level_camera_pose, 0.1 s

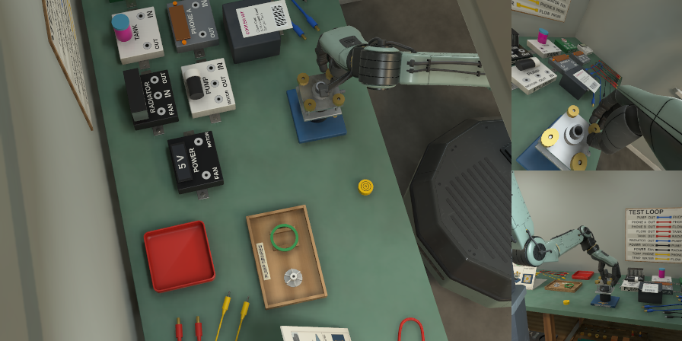R 174 1457 767, 0 100 -1, -31 0 95, 18, tips 19 39 149, 31 75 150, 8 75 151, -13 48 80. Base. Camera 1591, 1 94 35, 100 -1 0
R544864442500600499469500595018t500500500i500500500m500500500r500500500 B500500500

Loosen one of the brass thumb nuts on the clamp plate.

R544864442500600500469500595000t503528489i498484495m499484493r500500496
